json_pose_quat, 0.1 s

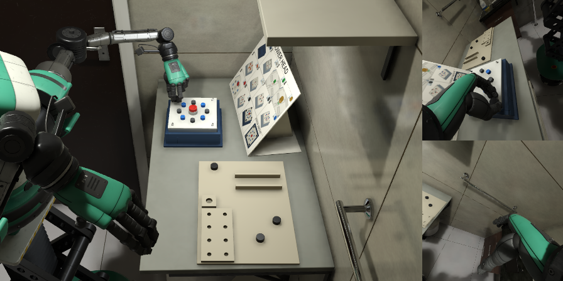R 438 -272 547, 0 0 -100, 100 0 0, 96, tips 15 -12 123, 21 106 124, 4 106 125, -13 107 122, -28 104 102. L 280 626 95, -1 0 -100, -60 80 1, 15, tips 22 -31 124, 23 -58 124, 6 -65 125, -9 -41 56, -22 -42 51. Base. Camera 665 -671 1154, -13 71 -69, 98 19 1
{"right": {"position": [0.438, -0.272, 0.547], "rotation": [0.001, -0.706, -0.708, 0.000], "gripper": 0.096, "thumb": [0.015, -0.012, 0.123], "index": [0.021, 0.106, 0.124], "middle": [0.004, 0.106, 0.125], "ring": [-0.013, 0.107, 0.122], "little": [-0.028, 0.104, 0.102]}, "left": {"position": [0.280, 0.626, 0.095], "rotation": [0.007, 0.313, -0.950, -0.001], "gripper": 0.015, "thumb": [0.022, -0.031, 0.124], "index": [0.023, -0.058, 0.124], "middle": [0.006, -0.065, 0.125], "ring": [-0.009, -0.041, 0.056], "little": [-0.022, -0.042, 0.051]}, "base": [0.000, 0.000, 0.000]}

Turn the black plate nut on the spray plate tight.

{"right": {"position": [0.439, -0.272, 0.547]}, "left": {"position": [0.280, 0.626, 0.094], "rotation": [0.007, 0.322, -0.947, -0.001], "gripper": 0.038, "thumb": [0.015, -0.017, 0.124], "index": [0.023, -0.074, 0.125], "middle": [0.006, -0.073, 0.125], "ring": [-0.010, -0.040, 0.062], "little": [-0.021, -0.040, 0.057]}}
